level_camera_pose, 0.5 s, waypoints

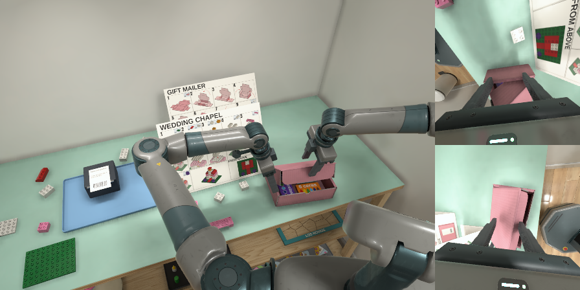R 329 829 742, -4 97 23, 17 23 -96, 63. L 197 906 734, 31 95 5, -17 0 99, 84. Base. Camera 987, -1 70 72, 100 1 0
R582707436496597523517523404063 L549726433531595505483500599084 B500500500

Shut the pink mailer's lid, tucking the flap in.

R583719433494594535516535408062 L549728433530595505483500599084
